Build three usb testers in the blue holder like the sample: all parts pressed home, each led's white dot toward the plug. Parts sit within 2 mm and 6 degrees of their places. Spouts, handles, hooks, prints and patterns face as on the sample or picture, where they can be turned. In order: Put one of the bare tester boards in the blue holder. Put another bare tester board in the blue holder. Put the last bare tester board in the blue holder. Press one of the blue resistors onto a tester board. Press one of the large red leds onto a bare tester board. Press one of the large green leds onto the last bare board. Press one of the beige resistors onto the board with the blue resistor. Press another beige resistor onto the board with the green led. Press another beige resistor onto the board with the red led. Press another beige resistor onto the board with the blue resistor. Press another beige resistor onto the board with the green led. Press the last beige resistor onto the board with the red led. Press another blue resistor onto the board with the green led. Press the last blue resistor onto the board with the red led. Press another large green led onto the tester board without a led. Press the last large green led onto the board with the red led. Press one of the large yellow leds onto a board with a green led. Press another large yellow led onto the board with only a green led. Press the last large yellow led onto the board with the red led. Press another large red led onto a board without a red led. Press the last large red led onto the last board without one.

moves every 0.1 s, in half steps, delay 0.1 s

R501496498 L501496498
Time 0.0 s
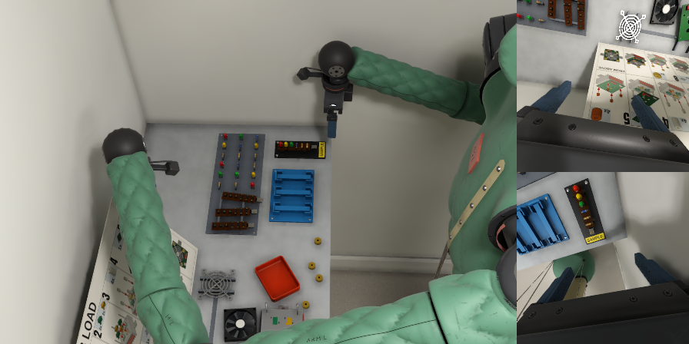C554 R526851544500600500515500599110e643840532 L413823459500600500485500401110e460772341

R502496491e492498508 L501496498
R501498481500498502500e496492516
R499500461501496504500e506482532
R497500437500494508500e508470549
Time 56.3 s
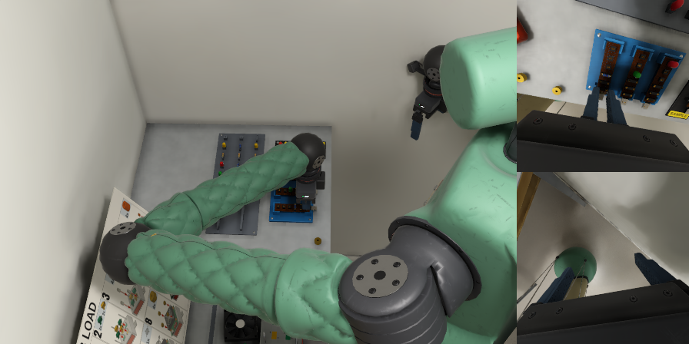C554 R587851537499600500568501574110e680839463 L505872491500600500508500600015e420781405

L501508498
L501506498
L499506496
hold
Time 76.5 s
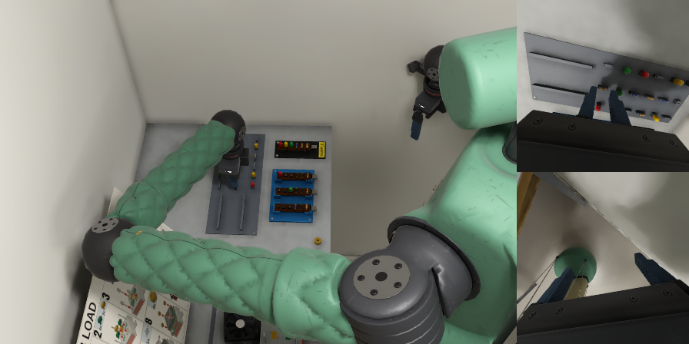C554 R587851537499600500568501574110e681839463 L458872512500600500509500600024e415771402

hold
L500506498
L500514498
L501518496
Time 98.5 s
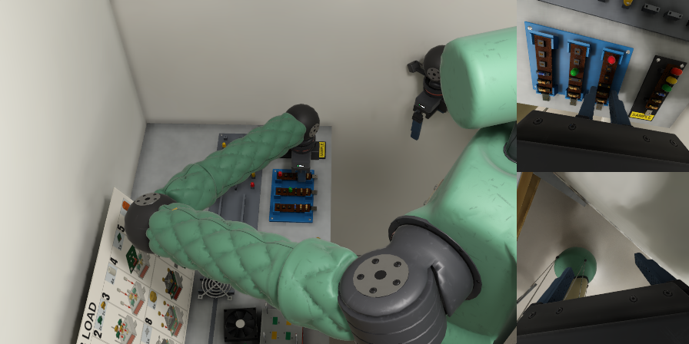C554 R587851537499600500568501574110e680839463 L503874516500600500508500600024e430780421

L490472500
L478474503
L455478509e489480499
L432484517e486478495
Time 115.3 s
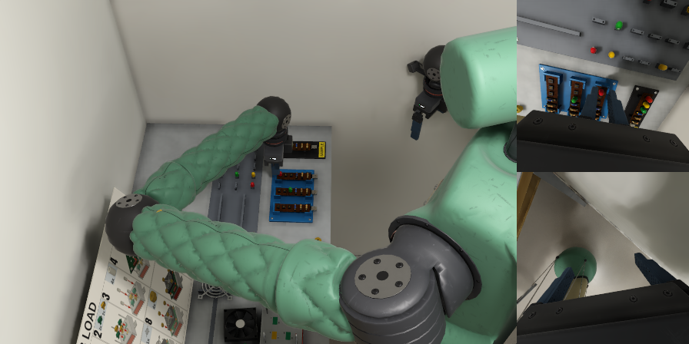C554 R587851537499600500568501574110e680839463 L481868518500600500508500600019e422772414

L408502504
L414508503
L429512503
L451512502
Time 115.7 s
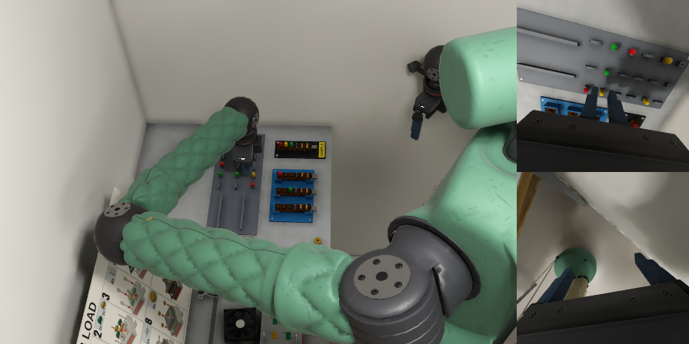C554 R587851537499600500568501574110e681839463 L465870520500600499508501600019e419771410

L471508499
L485502500
Le504498509
hold
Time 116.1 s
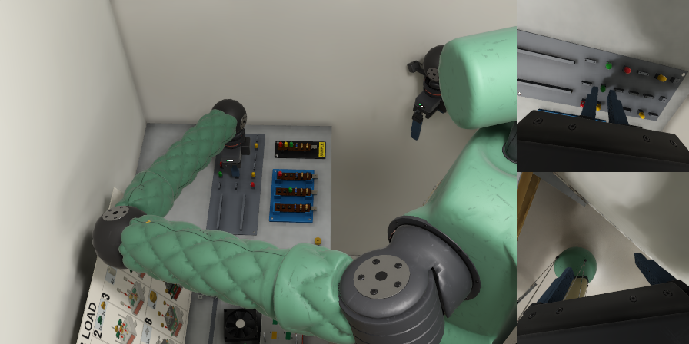C554 R587851537499600500568501574110e681839463 L459872520500600500508500600019e419772409

hold
L501506496
L501514496
L501518496
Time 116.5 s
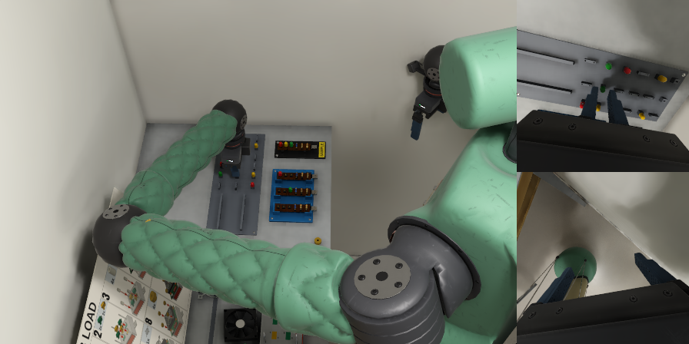C554 R587851537499600500568501574110e681839463 L459873520500600500508500600019e419771409

L500516498
L500510498
L501504498
hold
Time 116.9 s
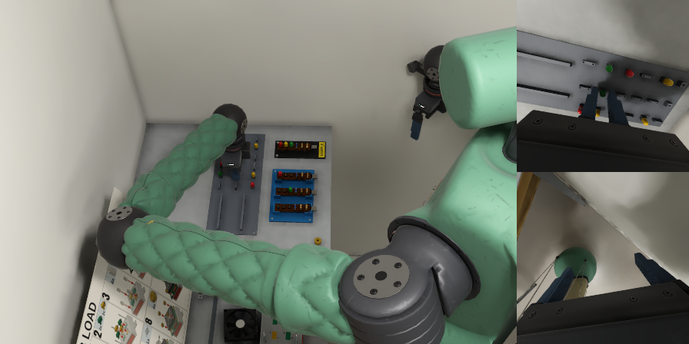C554 R587851537499600500568501574110e681839463 L459876520500600500508500600019e420774410

L501498496502502500492
hold
L499496496500500500500
L500496498500500500495
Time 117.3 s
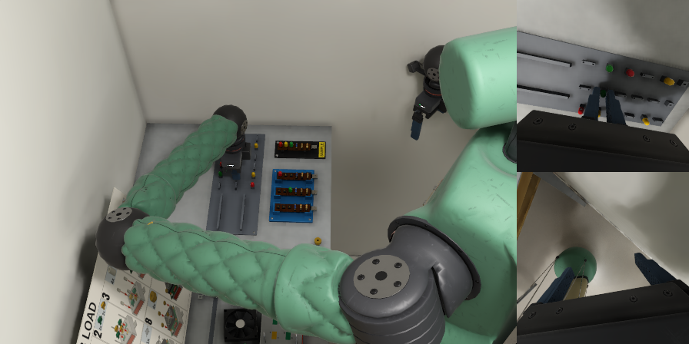C554 R587851537499600500568501574110e681839463 L459876520500600500509500600011e420774409

L500496498500500500496
L501498498
L501494498
L501482498500500500497
L501470496
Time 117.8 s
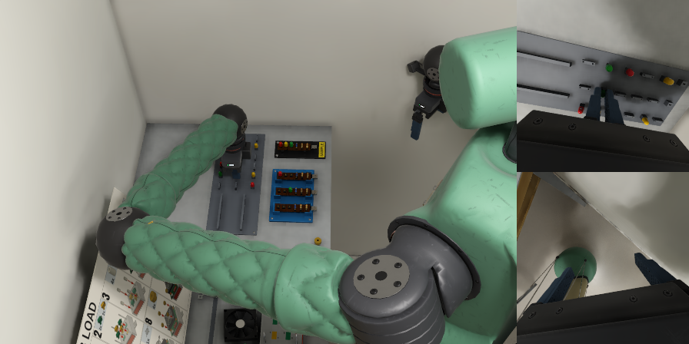C554 R587851537499600500568501574110e681839463 L459876520500600500509500600009e420774409

L508462490500500500497
L518462481500500500497
L537470468500500500497e493488496
L554480453500500500497e494494491
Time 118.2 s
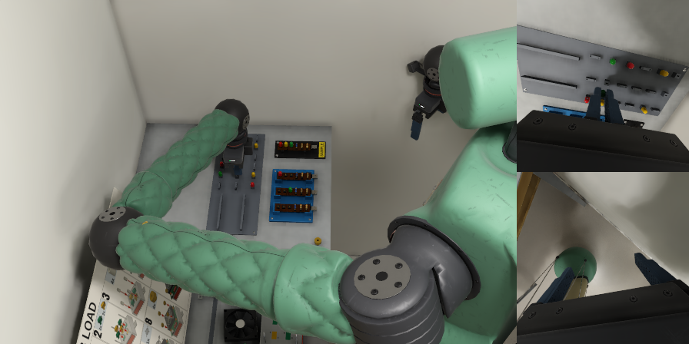C554 R587851537499600500568501574110e681839463 L464868516500600500509500600009e417770407

L568492442500500500497e497506486
L578498433500498500497e498514484
L582500432500498500497e499514488
L580498434500500500497
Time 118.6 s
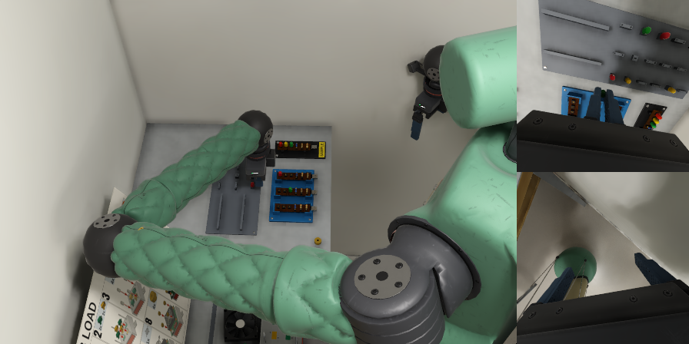C554 R587851537499600500568501574110e681839463 L479868503500600500508500600009e415771403

L573502438500500500497
L563506445500500500497
L542506463500500498497
L527506475500500498497
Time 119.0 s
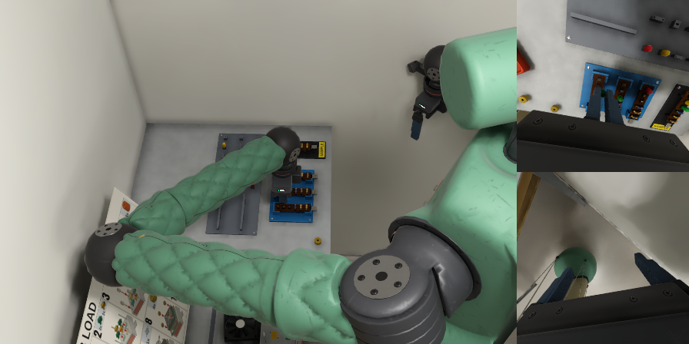C554 R587851537499600500568501574110e681839463 L492869493500600501508500600009e415774401

L511502487500500500497
L503498495500500500497
L500496498500500500497
L500498498500500500497
hold
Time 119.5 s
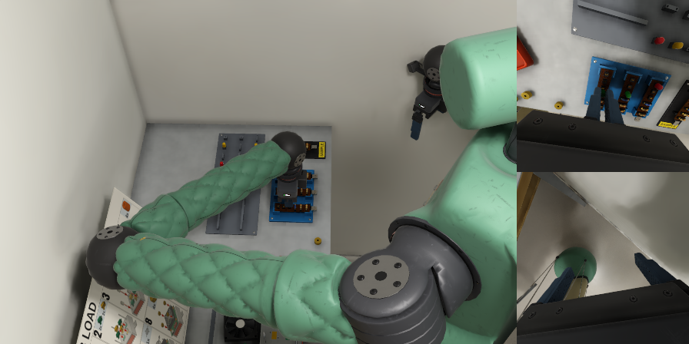C554 R587851537499600500568501574110e680839463 L494869491500600500508500600009e416775400

L501506498
L501512498
L500514498
L499510496
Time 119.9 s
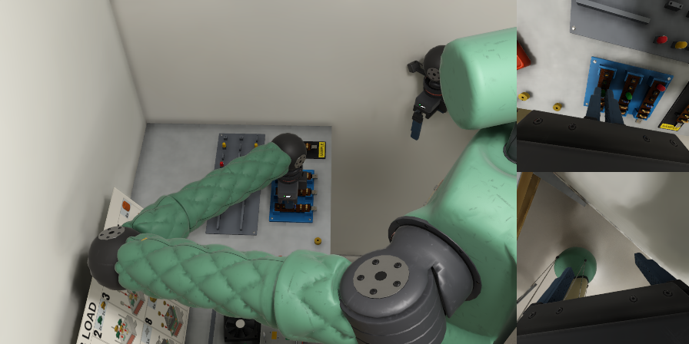C554 R587851537499600500568501574110e681839463 L494871491500600500508500600009e416776400

L501508496
L501506498
L500504498
hold
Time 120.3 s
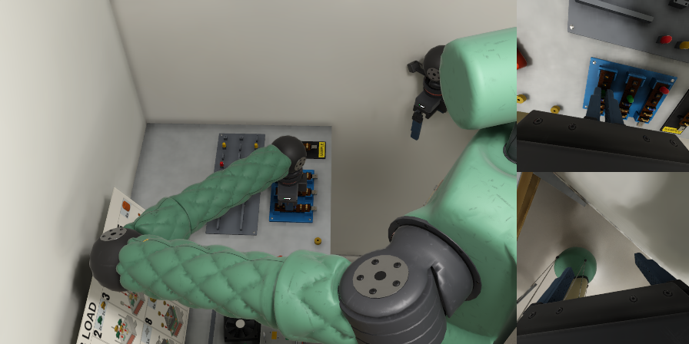C554 R587851537499600500568501574110e681839463 L494874491500600500508500600009e417778400

hold
L499510496
L499518496
L499518496
L499516496
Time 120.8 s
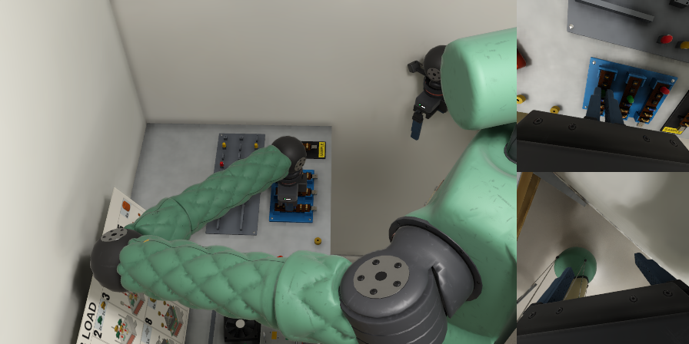C554 R587851537499600500568501574110e680839463 L494874491500600500508500600009e417778400

L499508496
L499500496
L499498496
hold
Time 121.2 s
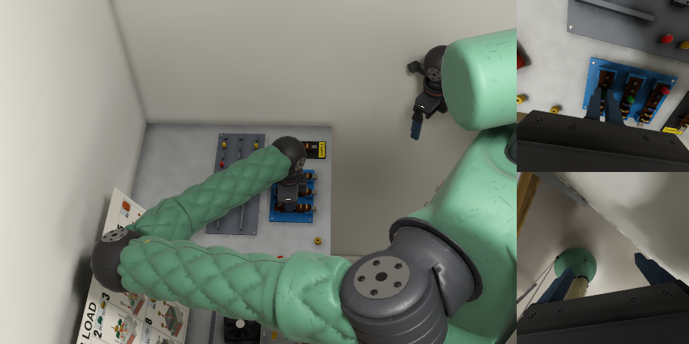C554 R587852537499600500568501574110e680839464 L494874491500600500508500600009e417778400

hold
L499498496500500500510
hold
hold
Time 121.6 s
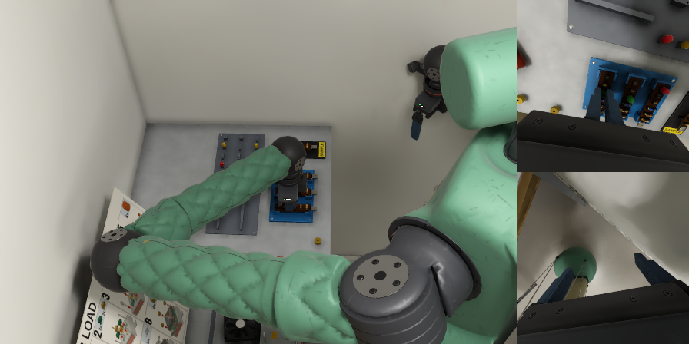C554 R587851537499600500568501574110e680839463 L494874491500600500508500600015e417778400

hold
hold
hold
L501492498
L501484498
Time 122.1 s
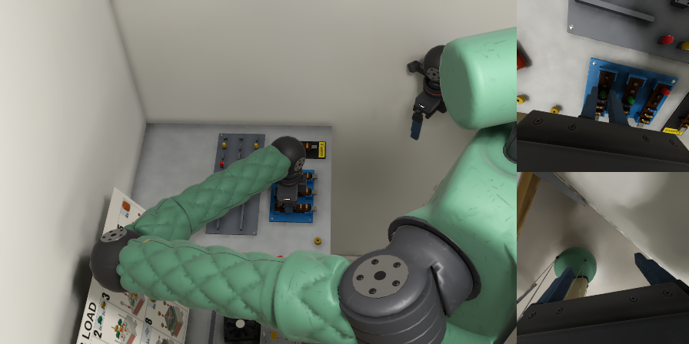C554 R587851537499600500568501574110e681839463 L494874491500600500508500600019e417778400

L496476501
L487474505
L469478516e494478508
L450484529
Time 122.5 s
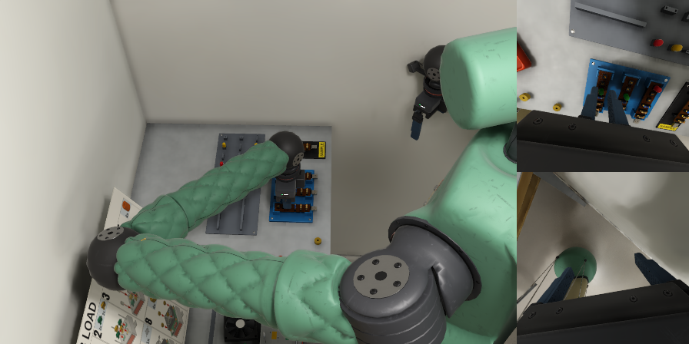C554 R587851537499600500568501574110e681839463 L492870492500600500508500600019e416776400

L434488541
L423494546
L416496550
L414498551
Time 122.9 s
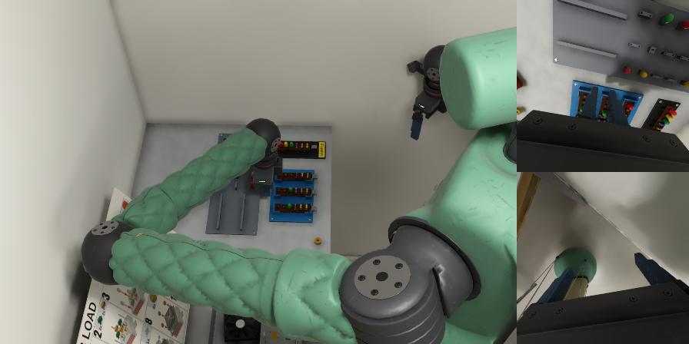C554 R587851537499600500568501574110e681839463 L475868503500600500508500600019e414771401

L416496552e505488521
L415498554e509488527
L421504549
L428510543
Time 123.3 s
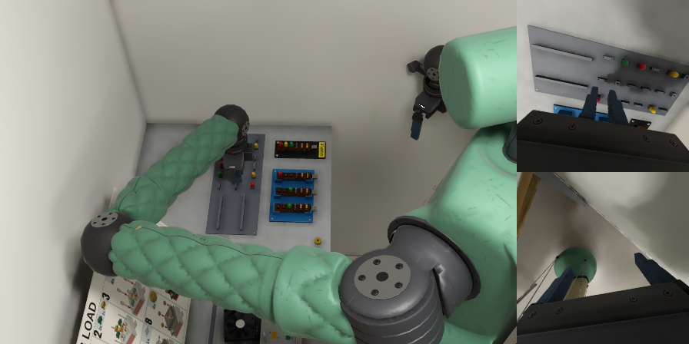C554 R587851537499600500568501574110e681839463 L457869515501600500508500600019e415769405

L446512532
L464512519
L480508509500502502500
hold
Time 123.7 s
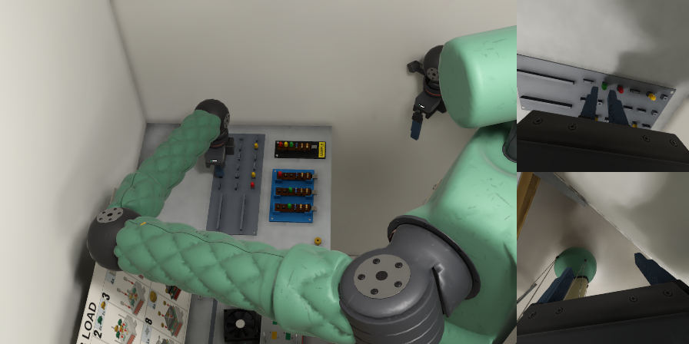C554 R587851537499600500568501574110e681839463 L448872521500600500508500600019e417770407

hold
hold
L500504498
L500512498
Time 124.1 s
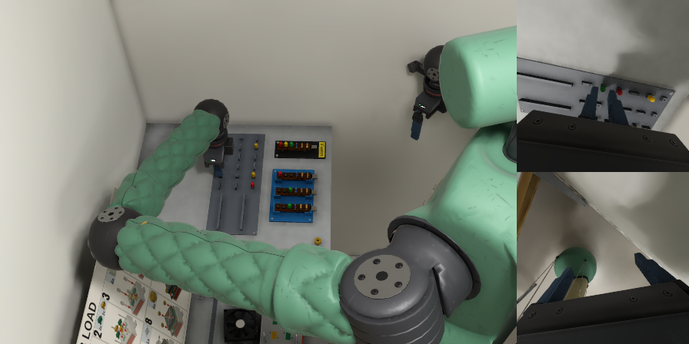C554 R587851537499600500568501574110e681839463 L448872521500600500509500600019e417771407

L500516498
L500514498
L501508496
L501502496
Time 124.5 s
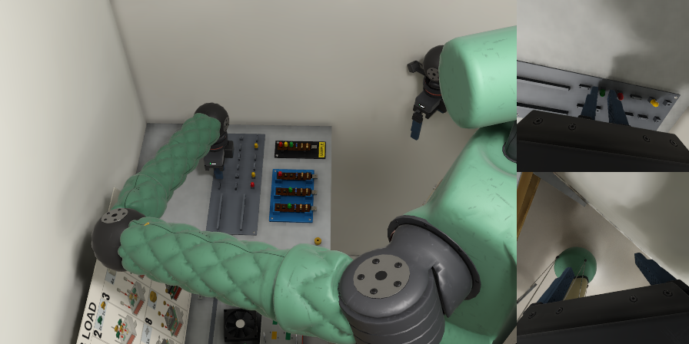C554 R587851537499600500568501574110e681839463 L448876521500600500509500600019e418773408

hold
L500498498502500500492
hold
hold
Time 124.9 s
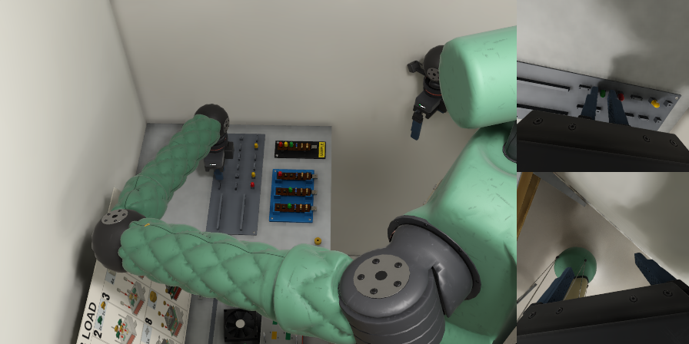C554 R587851537499600500568501574110e681839463 L448876521500600500509500600019e418773407

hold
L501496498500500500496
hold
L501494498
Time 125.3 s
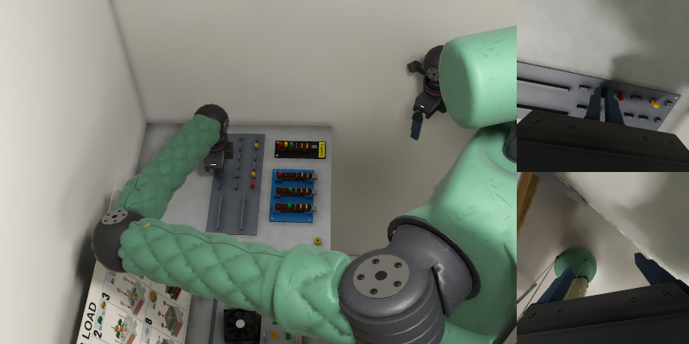C554 R587851537499600500568501574110e681839463 L448876521500600500509500600009e418773407

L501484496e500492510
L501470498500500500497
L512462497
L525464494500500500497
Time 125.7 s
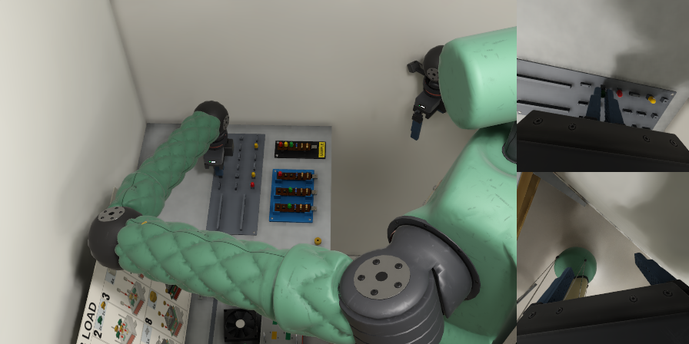C554 R587851537499600500568501574110e681839463 L449871521500600500509500600009e417770407

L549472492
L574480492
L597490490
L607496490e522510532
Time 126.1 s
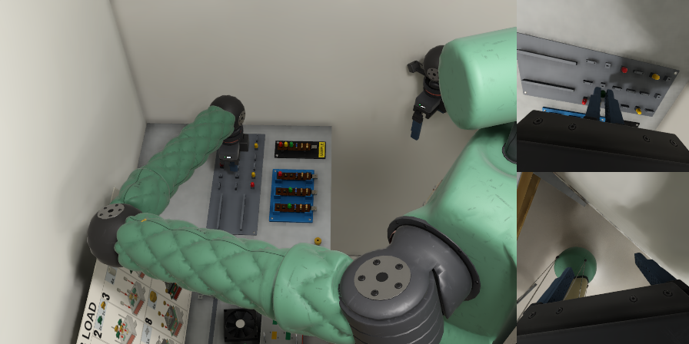C554 R587851537499600500568501574110e681839463 L463867520500600500509500600009e418770409

L613498488
L608500487500498500497
L598504488500498498497
L584506489500500498497
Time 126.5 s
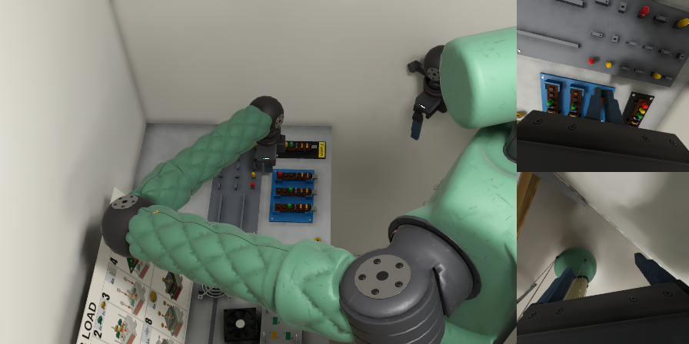C554 R587851537499600500568501574110e681839463 L485868518500600500508500600009e422772414

L558504492500500500497
L536504495500500500497
L518502498500500500497
L505498497500500500497
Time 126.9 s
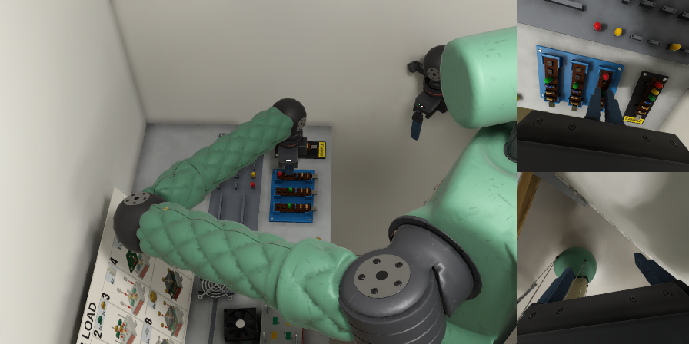C554 R587851537499600500568501574110e680839463 L496869517500600500508500600009e426775418

L499496496500500500497
hold
L500498498
L500506498
L501514498e508506506
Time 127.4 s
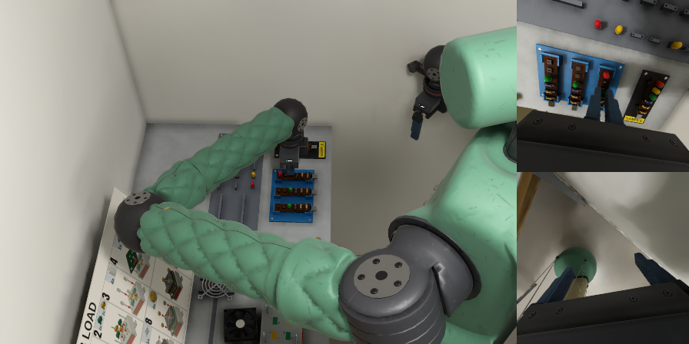C554 R587851537499600500568501574110e681839463 L496870517500600500508500600009e426776419

L501514496e508506506
L500508498e508506506
L499506496
L499506496
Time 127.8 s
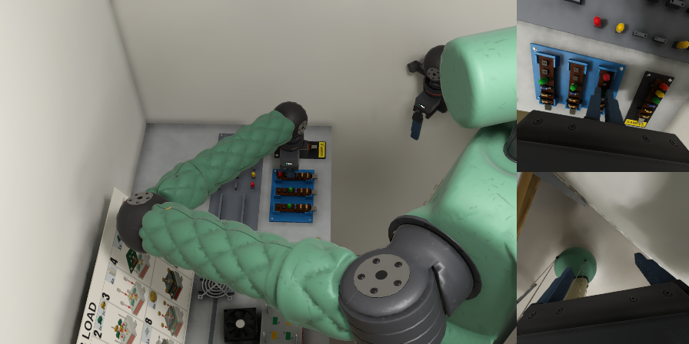C554 R587851537499600500568501574110e681839463 L496873517500600500508500600009e427776419

hold
hold
hold
L500510498
L500518498
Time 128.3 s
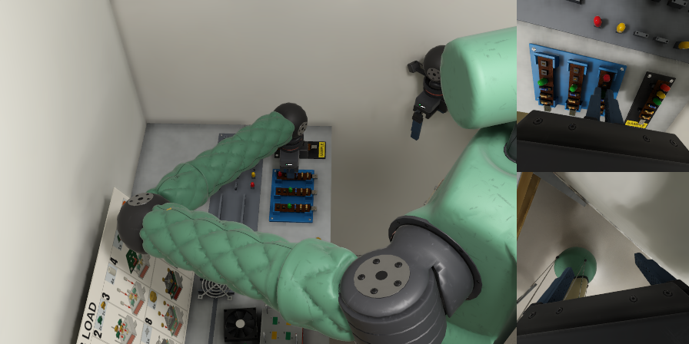C554 R587851537499600500568501574110e680839463 L496874517500600500508500600009e427777419

L500518498
L499516496
L499508496
L499500496
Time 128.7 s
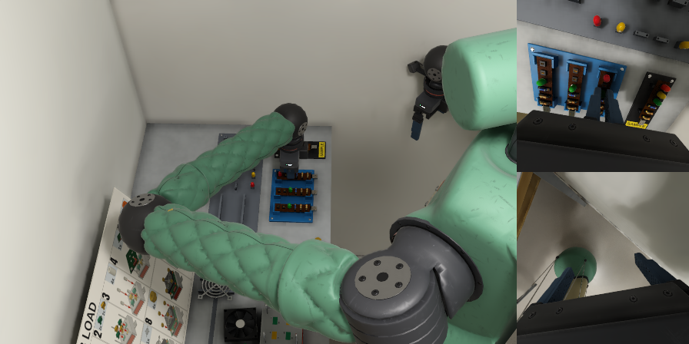C554 R587851537499600500568501574110e680839463 L496874517500600500508500600009e428777419

hold
hold
hold
hold
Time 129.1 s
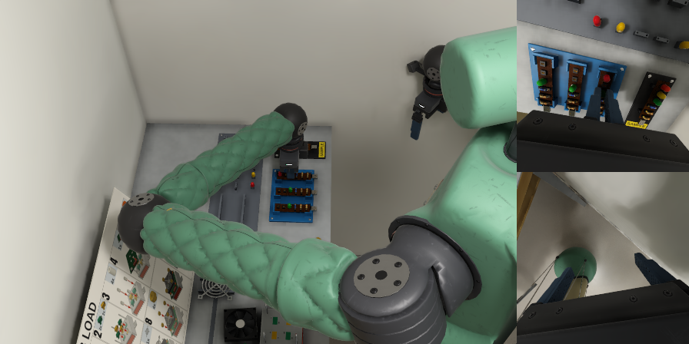C554 R587851537499600500568501574110e680839463 L496874517500600500508500600009e427777419

L501500498500500500510
hold
L500498498
hold
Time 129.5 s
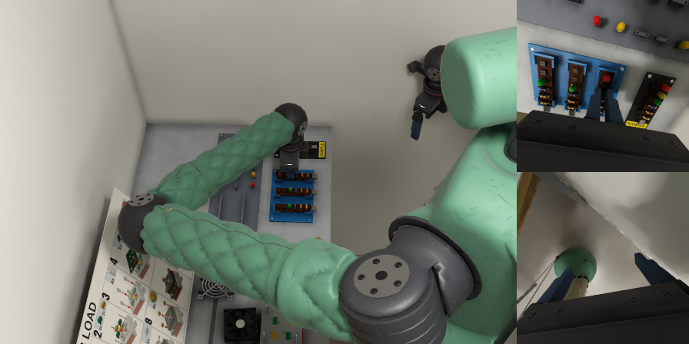C554 R587851537499600500568501574110e680839463 L496874517500600500508500600017e428777419

hold
L501496496
L501494496
L501488496
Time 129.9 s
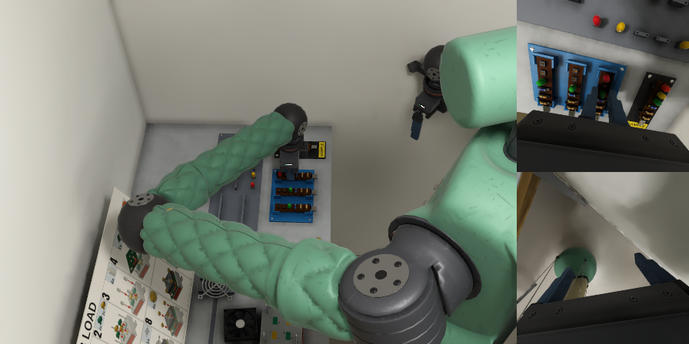C554 R587851537499600500568501574110e681839463 L496874517500600500508500600019e428777419

L500480498
L491476498
L481476499
L465480501
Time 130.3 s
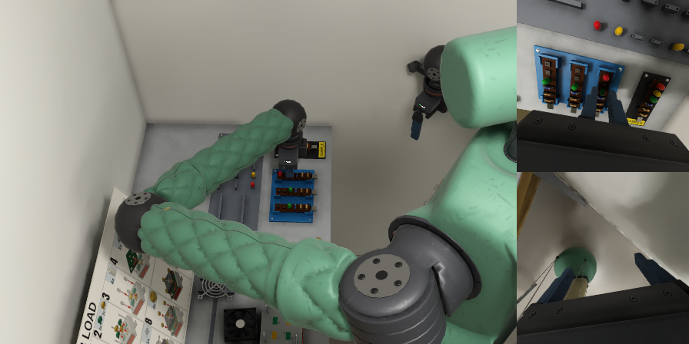C554 R587851537499600500568501574110e681839463 L494870517500600500508500600019e426775418

L449486502
L433494504e484484485
L425500504
L431506503
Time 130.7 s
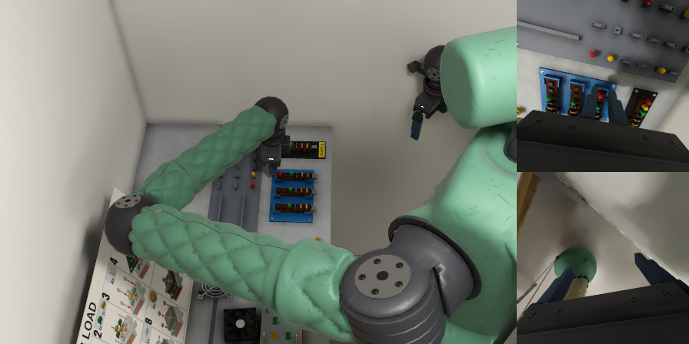C554 R587851537499600500568501574110e681839463 L480869518500600500508500600019e422772414

L441512502
L459512502
L477508500
L489504499
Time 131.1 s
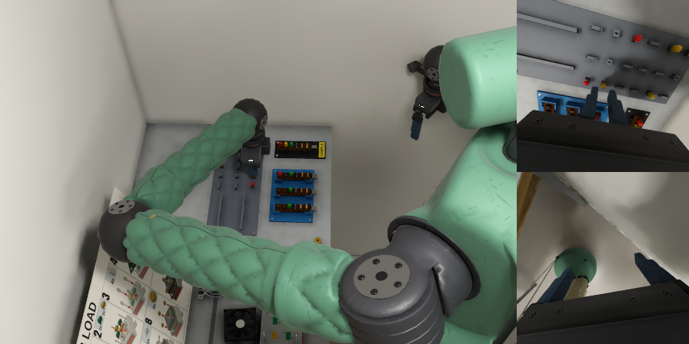C554 R587851537499600500568501574110e681839463 L471871519500600500508500600019e421772412

hold
hold
hold
L499504496
L499512496
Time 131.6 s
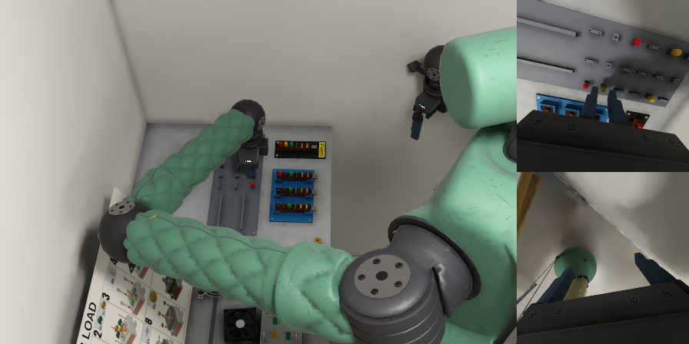C554 R587851537499600500568501574110e681839463 L470872519500600500508500600019e421773412

L501516498
L501514498
L500508498
L500504498
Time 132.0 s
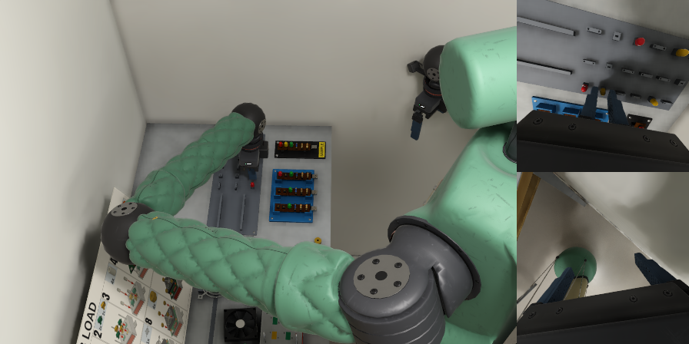C554 R587851537499600500568501574110e681839463 L471875519500600500508500600019e422774412

hold
hold
L499496496502500500492
hold
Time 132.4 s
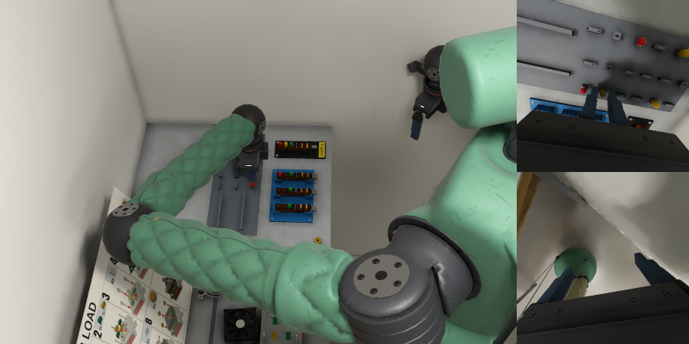C554 R587851537499600500568501574110e681839463 L470876519500600500508500600019e422775412

hold
L501498498500500500496
hold
hold
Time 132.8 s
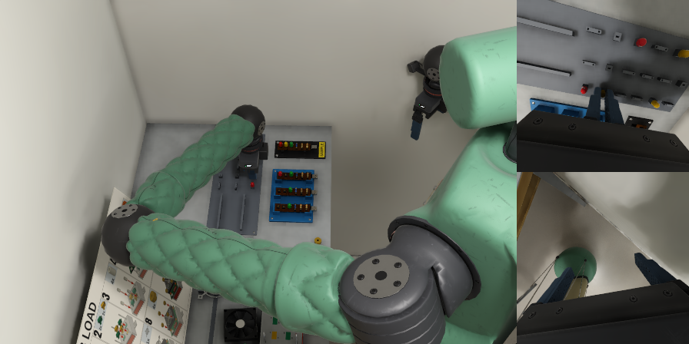C554 R587851537499600500568501574110e681839463 L470876519500600500508500600009e422775412

L501494498
L501484498500500500497
L501470496
L507462488500500500497
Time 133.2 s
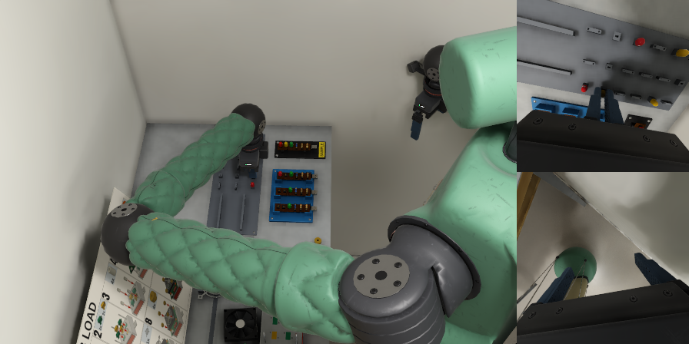C554 R587851537499600500568501574110e681839463 L471874519500600500508500600009e421774412

L515462478500500500497e491482498
L529472458500500500497e487484489
L541482440500500500497
L551492425500500500497
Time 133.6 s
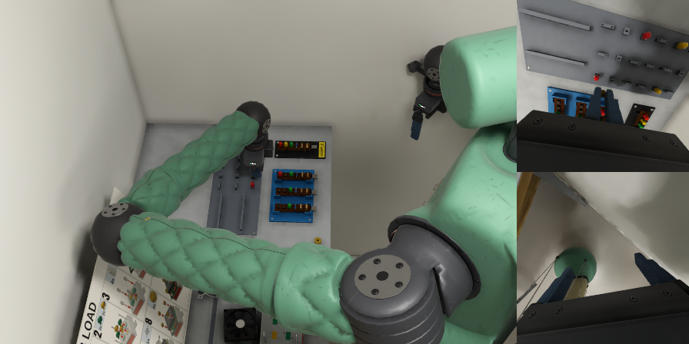C554 R587851537499600500568501574110e681839463 L475868513500600500508500600009e418770409

L560498417500500500497
L556504420500500500497
L549506432500500500497
L533506452500500498497
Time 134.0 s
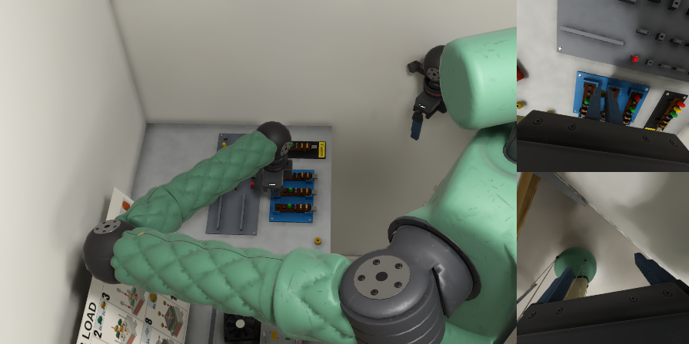C554 R587851537499600500568501574110e681839463 L488868495499600501508499600009e415773400

L521506470498500499497
L509502487498500500497
L503498495500500500497
L500496498500500500497
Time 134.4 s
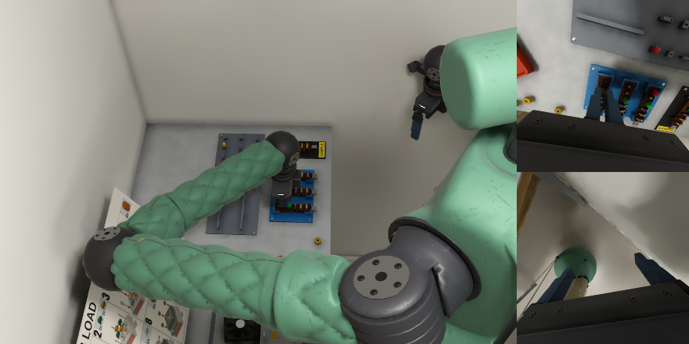C554 R587851537499600500568501574110e681839463 L490870492500600500508500600009e415775399

Le501496506
L501498498500500500497
L501498496500500500497
hold
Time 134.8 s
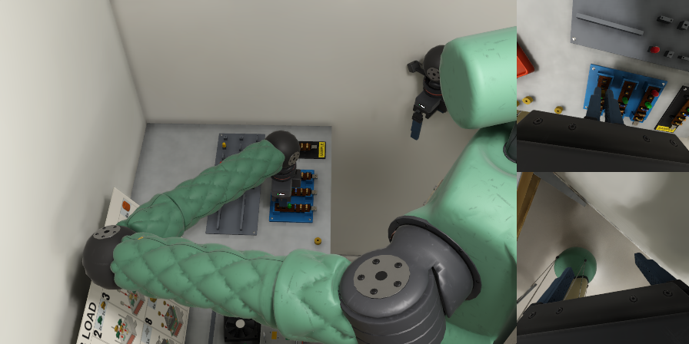C554 R587851537499600500568501574110e681839463 L491870492500600500508500600009e415774399

hold
L500506498
L500514498
L500514498
